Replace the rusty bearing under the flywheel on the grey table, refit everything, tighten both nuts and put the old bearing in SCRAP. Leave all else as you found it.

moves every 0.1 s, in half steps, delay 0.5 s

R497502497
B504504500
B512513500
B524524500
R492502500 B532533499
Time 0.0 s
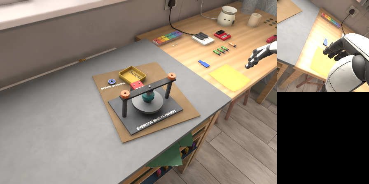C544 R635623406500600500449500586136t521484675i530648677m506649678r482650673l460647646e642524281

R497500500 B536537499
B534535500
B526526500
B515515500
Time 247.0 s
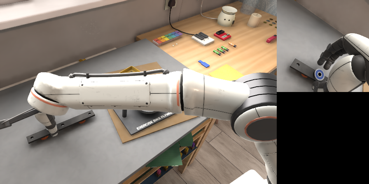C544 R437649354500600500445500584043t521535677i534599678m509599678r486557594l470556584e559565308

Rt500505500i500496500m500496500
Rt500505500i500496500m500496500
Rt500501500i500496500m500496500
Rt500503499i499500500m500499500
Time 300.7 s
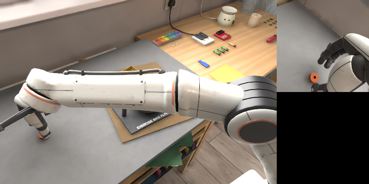C544 R430645350500600500432500573055t521528677i534604678m509605677r486557594l470556584e557567308

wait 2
R500502497t500501500
R501510496t500505500i500496500m500496501
R501520496
R500534494501500499500t500505500i500496500m500496500
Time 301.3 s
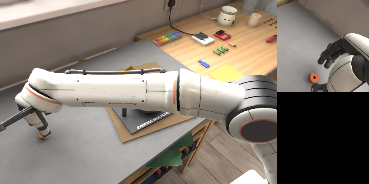C544 R430645350500600500432500573055t521528677i534604678m509605677r486557594l470556584e558566308

R500540494t500504500i500496500m500494500
R500534494t500504500i500496500
R500520497t500504500i500496500m500495500
R500512497t500504500i500496500m500495500
Rt500504500i500496500m500495500
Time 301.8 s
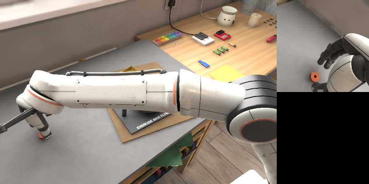C544 R431648350500600500432500573047t521533677i534601678m508601678r486557594l470556584e557567308

Rt500505500i500496500m500495500
Rt500505500i500496500m500495500
Rt500505500i500496500m501495500
Rt500505500i500496500m501495500
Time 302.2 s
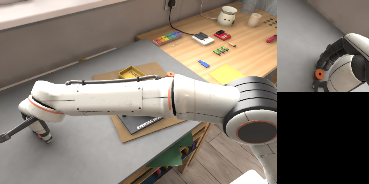C544 R431653350500600500432500573037t521537677i534596678m508596678r486557594l470556584e556567308

Rt500502500i500495500m500498500
Rt500500499i500495500m500500499
Ri500495500
Rt500508498i499499499m500496498r500500499
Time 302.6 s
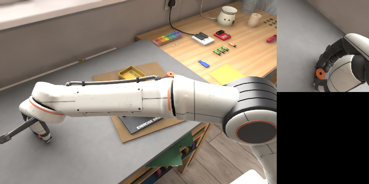C544 R431654350500600500432500573026t522543677i534591678m508589678r486557594l470556584e556568308

Rt501514497i499498498m500493498r500500496l500500496
Rt501511498i499500499m500495499l501500496
R499500499t501510498i499496499m499494499r500500496l501501496
R500488497t501511498i499495499m499493498r500500496l501501496
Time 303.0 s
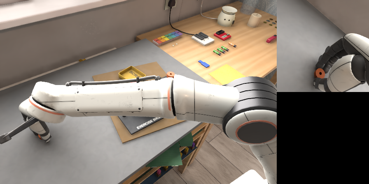C544 R431654350500600500432500573023t522543677i534587678m509588678r486557594l470556584e556568308

R504476498r500501496
R519460503500492500500t501511497r500501496l500501497
R536454511500484500500t501512497r500501496l500501497
R558452520500474500500i499494498m500493497r500501496l500501497
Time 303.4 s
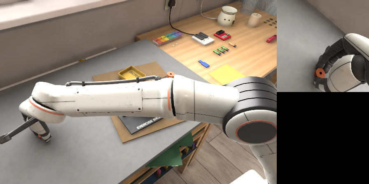C544 R431654350500600500432500573021t522545676i534588678m509587678r486557590l470556581e556568308

R575456525500466500500t501514496m500492496r500501496l500501497
R582458529500464500500t501515495i499493498l500501497
R585458529499464499500r499502498l500501498
R583458527499464499500
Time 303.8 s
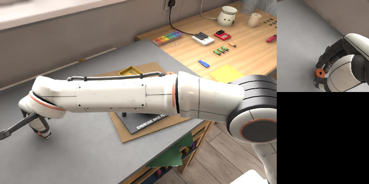C544 R434647351500600501429500570020t522546677i534588678m509587678r486557585l470557577e562563308

R582458529499464499500t501515496m500492497r499502499
R582456529499464499500
R581456527499464499500
R583458527500466497500
